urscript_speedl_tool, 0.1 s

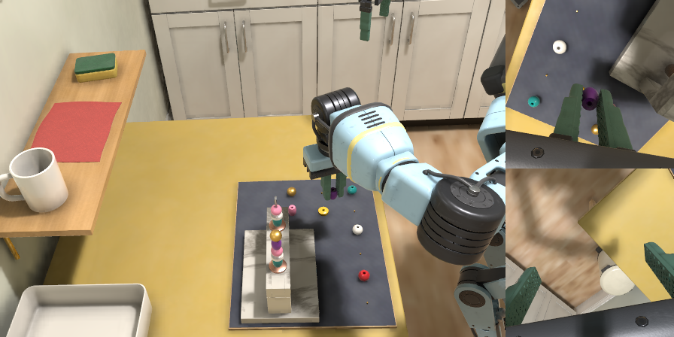R 235 677 1184, 0 100 0, -50 0 -87, 110. L 103 833 800, 0 100 1, -97 0 -26, 17. Camera 974, -5 69 73, 100 7 0

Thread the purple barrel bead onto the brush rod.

speedl(in_tool([0.000, 0.000, 0.000, 0.00, 0.00, 0.00]), a=5) # right
rq_move(0) # right
speedl(in_tool([0.029, 0.159, -0.144, 0.00, 0.00, 0.00]), a=5) # left
rq_move(255) # left
